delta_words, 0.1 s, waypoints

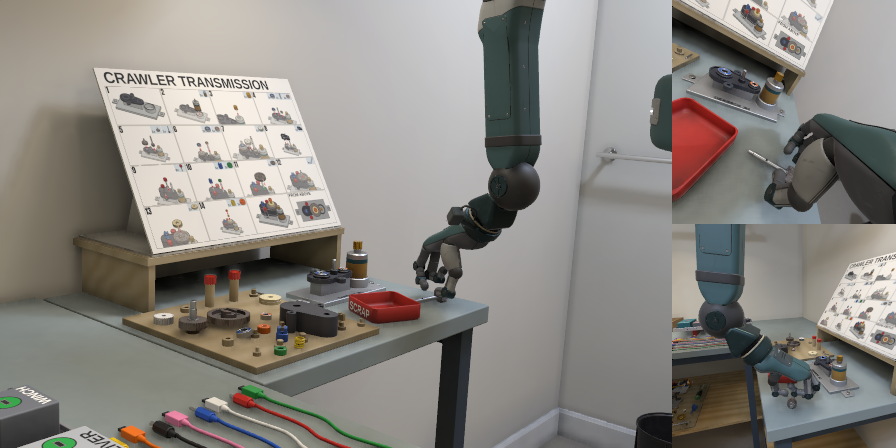R 171 325 1255, -18 98 -6, -43 -3 90, 15, tips 17 26 106, 17 68 108, 6 44 74. Base. Camera 336, 1 17 99, 100 -5 0

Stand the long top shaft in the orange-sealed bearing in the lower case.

R right 16 up 26 away 7 tipaway 2 ccw 4 tipright 4 open 5t500496500i499504500m500500500 B501500499
